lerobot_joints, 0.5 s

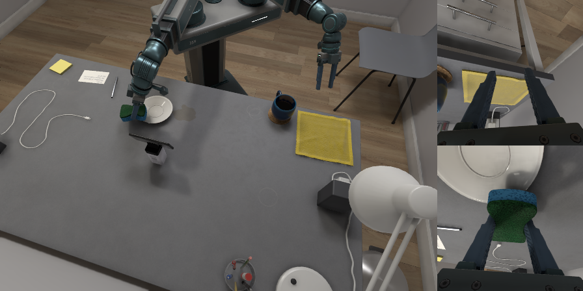R joints 41 29 29 -25 -83 75, 348 -567 65, -19 -40 -90, 91 -42 -1, 43. L joints 7 21 31 14 -63 -29, 613 187 73, 48 -16 -86, 31 95 0, 45. Torso joints 540. Camera 1002 -544 796, -42 24 -87, 48 88 0
{"right_j1.pos": 41.3, "right_j2.pos": 28.5, "right_j3.pos": 28.5, "right_j4.pos": -25.4, "right_j5.pos": -83.1, "right_j6.pos": 75.3, "right_grip.pos": 53, "left_j1.pos": 7.0, "left_j2.pos": 21.3, "left_j3.pos": 30.7, "left_j4.pos": 14.1, "left_j5.pos": -63.0, "left_j6.pos": -28.5, "left_grip.pos": 56, "t1.pos": 539.8}

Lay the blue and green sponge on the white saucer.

{"right_j1.pos": 33.5, "right_j2.pos": 12.6, "right_j3.pos": 12.6, "right_j4.pos": -26.3, "right_j5.pos": -91.0, "right_j6.pos": 91.5, "right_grip.pos": 51, "left_j1.pos": 7.0, "left_j2.pos": 21.3, "left_j3.pos": 30.7, "left_j4.pos": 14.1, "left_j5.pos": -63.0, "left_j6.pos": -28.5, "left_grip.pos": 56, "t1.pos": 539.8}
